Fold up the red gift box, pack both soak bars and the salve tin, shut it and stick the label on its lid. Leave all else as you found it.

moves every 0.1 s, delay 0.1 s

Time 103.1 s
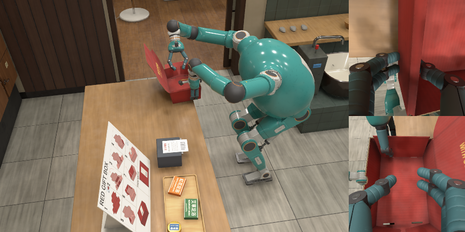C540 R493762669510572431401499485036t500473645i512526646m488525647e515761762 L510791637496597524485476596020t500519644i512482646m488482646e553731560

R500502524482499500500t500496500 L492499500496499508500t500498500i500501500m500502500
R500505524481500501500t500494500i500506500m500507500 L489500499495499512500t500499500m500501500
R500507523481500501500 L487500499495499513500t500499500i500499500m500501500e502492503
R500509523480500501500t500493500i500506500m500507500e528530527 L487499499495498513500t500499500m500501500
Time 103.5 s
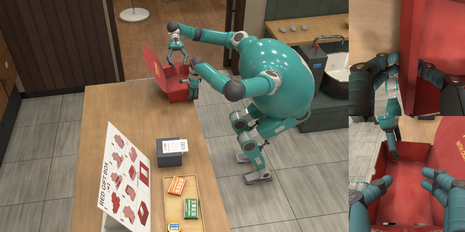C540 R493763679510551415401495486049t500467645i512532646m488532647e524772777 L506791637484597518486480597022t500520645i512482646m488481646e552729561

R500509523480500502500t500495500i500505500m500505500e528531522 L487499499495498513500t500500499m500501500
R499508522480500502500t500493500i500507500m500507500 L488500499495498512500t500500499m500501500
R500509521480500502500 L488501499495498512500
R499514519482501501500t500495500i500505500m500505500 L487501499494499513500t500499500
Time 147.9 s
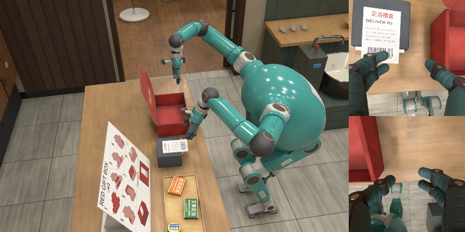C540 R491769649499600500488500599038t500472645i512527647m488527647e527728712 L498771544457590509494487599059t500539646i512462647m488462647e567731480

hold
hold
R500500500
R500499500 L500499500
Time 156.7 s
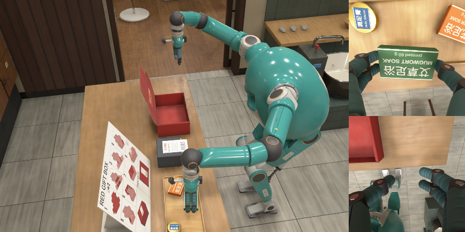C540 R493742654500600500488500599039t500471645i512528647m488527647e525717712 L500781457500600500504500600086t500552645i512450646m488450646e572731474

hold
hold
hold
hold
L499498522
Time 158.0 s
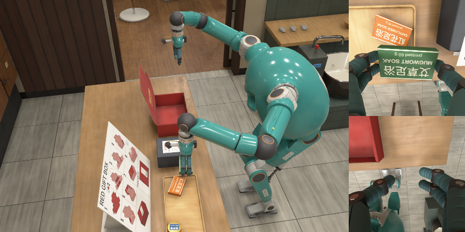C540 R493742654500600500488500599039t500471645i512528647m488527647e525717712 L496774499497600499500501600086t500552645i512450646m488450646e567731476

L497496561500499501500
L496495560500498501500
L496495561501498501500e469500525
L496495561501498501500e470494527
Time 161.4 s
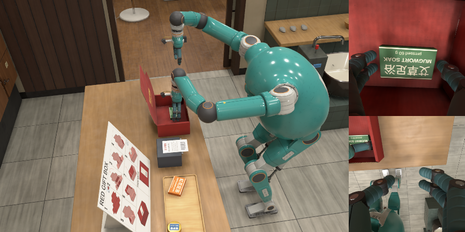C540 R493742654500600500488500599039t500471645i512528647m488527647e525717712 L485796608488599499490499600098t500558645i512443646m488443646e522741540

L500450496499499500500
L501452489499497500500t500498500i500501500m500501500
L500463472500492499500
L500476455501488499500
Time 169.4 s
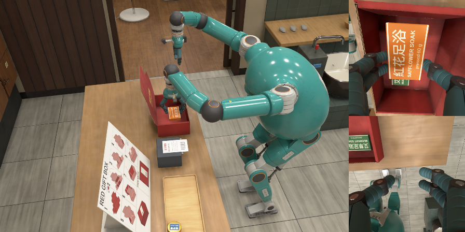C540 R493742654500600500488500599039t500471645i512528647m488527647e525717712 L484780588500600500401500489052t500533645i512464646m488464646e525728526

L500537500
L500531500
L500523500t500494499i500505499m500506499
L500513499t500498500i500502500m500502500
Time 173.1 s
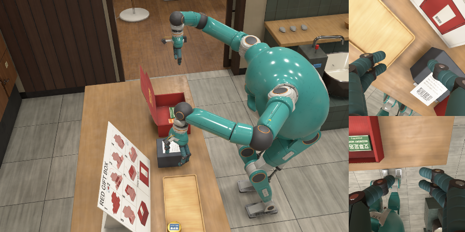C540 R493742654500600500488500599039t500471645i512528647m488527647e525717712 L485768497482598492432494573068t500543646i512458646m488458646e565722478

L497505441497518503500
L497507441496518503500t500501500i500499500m500499500
L496507441496518503500
L496507440496518503500
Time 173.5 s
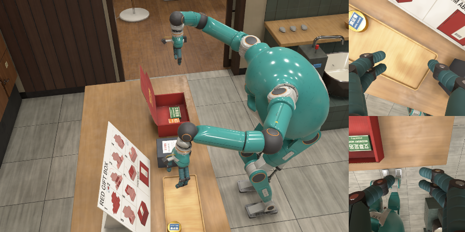C540 R493742654500600500488500599039t500471645i512528647m488527647e525717712 L485769472477597493454495589069t500544646i512458646m488458646e572723475

L496508441497518503500
L497508442497517503500t500501500i500499500m500499500
L497507450497515503500
L497505461497512503500
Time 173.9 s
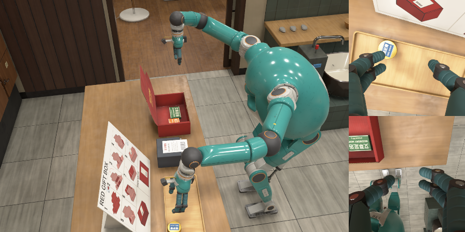C540 R493742654500600500488500599039t500471645i512528647m488527647e525717712 L484773446472596496478497598070t500544646i512457646m488457646e569726475

L498503478497507502500
hold
L500499499499500500500
hold
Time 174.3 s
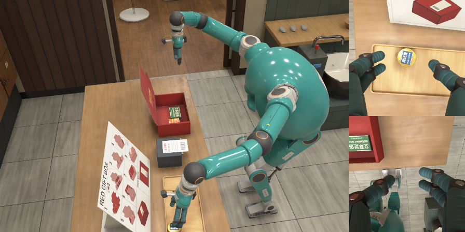C540 R493742654500600500488500599039t500471645i512528647m488527647e525717712 L484774435469595497490500599071t500545646i512457646m488457646e564728478

hold
L500519501
L500537501
L500543501e504513495
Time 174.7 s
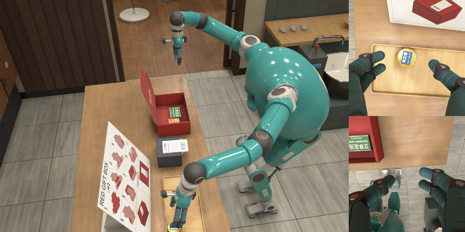C540 R493742654500600500488500599039t500471645i512528647m488527647e525717712 L484777436469595497490500599071t500545646i512457646m488457646e564729478

L499539501
L500532501
L500526501
L500515500
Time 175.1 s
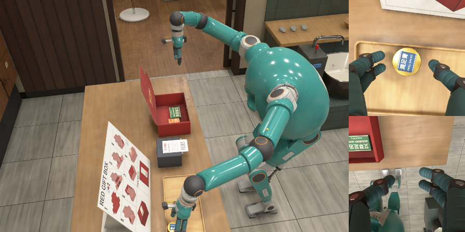C540 R493742654500600500488500599039t500471645i512528647m488527647e525717712 L484793436469595497490500599071t500545646i512457646m488457646e566735476

hold
Lt500495500i500505500m500506501
hold
Lt500495500i500505500
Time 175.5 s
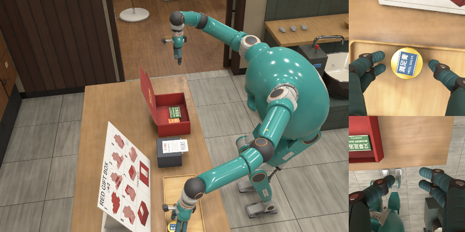C540 R493742654500600500488500599039t500471645i512528647m488527647e525717712 L484796436469595496489501599070t500544646i512457646m488457646e566736476

Lt500495500i500505501m500505501
Lt500495500i500505501m500505501
Lt500495500i500505500
Lt500495500i500505500
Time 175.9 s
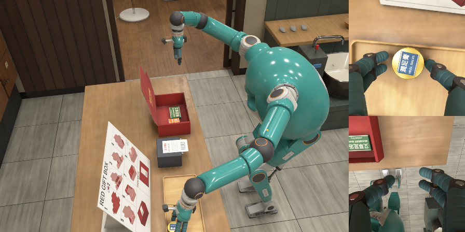C540 R493742654500600500488500599039t500471645i512528647m488527647e525717712 L484796435469595495489502599060t500538646i512463647m488459646e566736476

Lt500495500i500505500
Lt500495500i500505500
Lt500495500i500506500m500500501
Lt500497499i500503499m500503500
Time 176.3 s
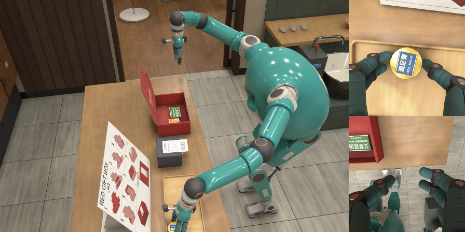C540 R493742654500600500488500599039t500471645i512528647m488527647e525717712 L484796435469595495489502599052t500533646i512468647m488459646e566736476

Lt500494499i500505499m500506500
Lt500492498i500508498m500508500
hold
L500498502t500492498i500509498m500509500
L500486502t500492498i500510498
L499472501t500492498i500511498
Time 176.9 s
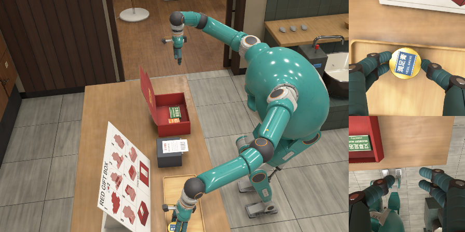C540 R493742654500600500488500599039t500471645i512528647m488527647e525717712 L484795436469595496490501599047t500530645i512468647m488465646e566736476

L500463500t500491498i500512498m500504500
L501464500
L501470500
L500480500
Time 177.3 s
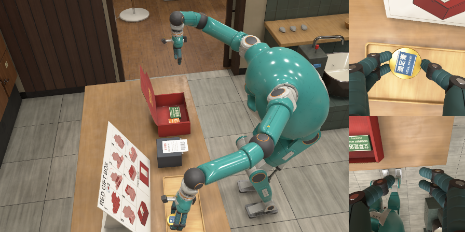C540 R493742654500600500488500599039t500471645i512528647m488527647e525717712 L484781436469595497490500599046t500530645i512468647m488466646e565731477

hold
hold
hold
L500500500
L500499503
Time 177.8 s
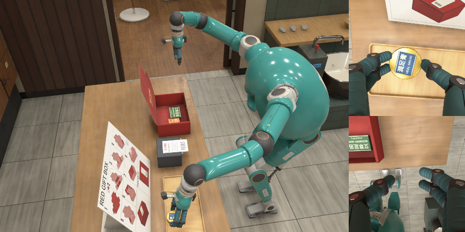C540 R493742654500600500488500599039t500471645i512528647m488527647e525717712 L484777436469595497490500599046t500530645i512468647m488466646e565729477

L499498520
L498497540
L499497552
L499496557
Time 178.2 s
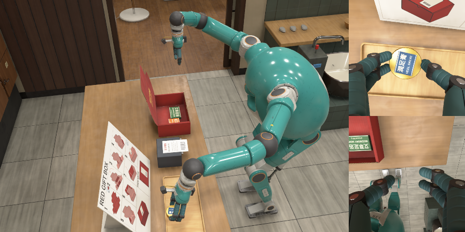C540 R493742654500600500488500599039t500471645i512528647m488527647e525717712 L483777444469595497489500599046t500530645i512468647m488466646e570727475

L498496559
L497496561
L498497560
L498497560e490495505
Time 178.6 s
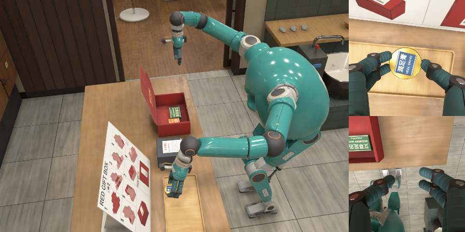C540 R493742654500600500488500599039t500471645i512528647m488527647e525717712 L481775469469595496489500599046t500530645i512468647m488466646e574725474

L497496560e485497507
L497496559e483501508
L498497559e478502511
L498497559
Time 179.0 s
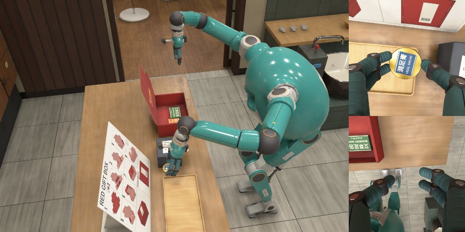C540 R493742654500600500488500599039t500471645i512528647m488527647e525717712 L479774495469595496489500599046t500530645i512468647m488466646e568724476

L498496559501500499500
L498496559
L498496559
L497496559
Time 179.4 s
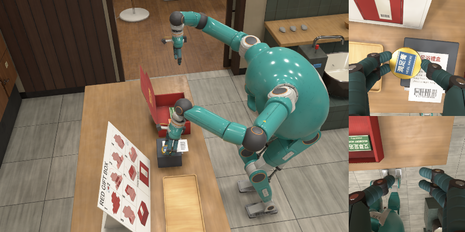C540 R493742654500600500488500599039t500471645i512528647m488527647e525717712 L477772521469595497489500599046t500530645i512468647m488466646e557726482

L498497559e469498529
L498497559
L498496559
L498497559
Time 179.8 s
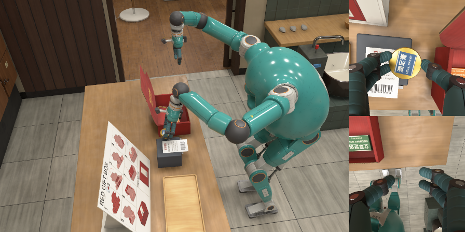C540 R493742654500600500488500599039t500471645i512528647m488527647e525717712 L475771546469595497489500599046t500530645i512468647m488466646e544726494

L497497559
L497496559
L498496559
L498497559
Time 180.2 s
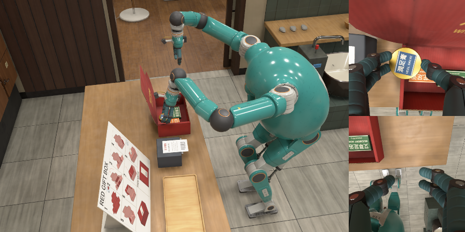C540 R493742654500600500488500599039t500471645i512528647m488527647e525717712 L473769572469595497489500599046t500530645i512468647m488466646e531725512

L498497559
L498499557
L498512546
L499528530
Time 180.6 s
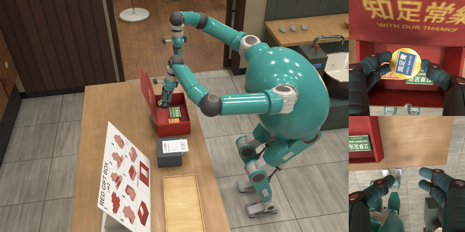C540 R493742654500600500488500599039t500471645i512528647m488527647e525717712 L471768597469595497489500599046t500530645i512468647m488466646e524724534

L499538515
L499542505
L500540500
L500536499
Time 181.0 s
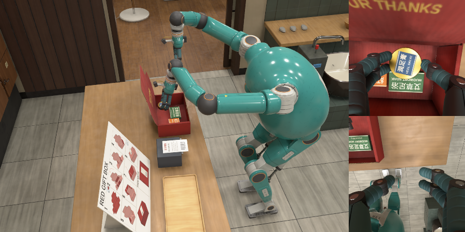C540 R493742654500600500488500599039t500471645i512528647m488527647e525717712 L470783606469595497489500599046t500530645i512468647m488466646e522732541

L500530500500500500500
L500523500t500493499i500509498m500502499
L500513500t500497500i500504500m500501500
Lt500501500i500499500m500499500
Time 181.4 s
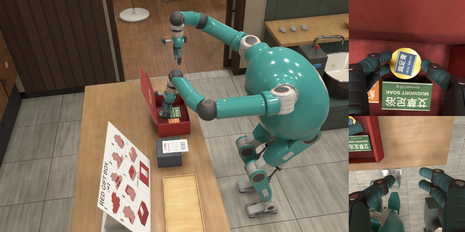C540 R493742654500600500488500599039t500471645i512528647m488527647e525717712 L470796606469595497489500599046t500531645i512468647m488466646e522739541

Lt500502500i500498500m500498501
Lt500503500i500496500m500496501
Lt500503500i500496500m500494501
Lt500507500i500494500m500490501
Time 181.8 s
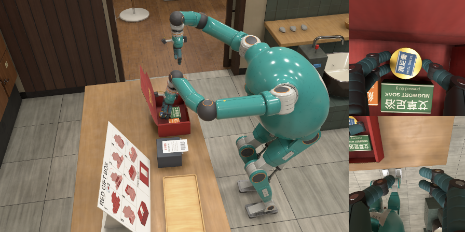C540 R493742654500600500488500599039t500471645i512528647m488527647e525717712 L470796606469595497490500599050t500533646i512466647m488466646e522739541

Lm500489501
Lm500488501
Lm500487501
Lm500487501
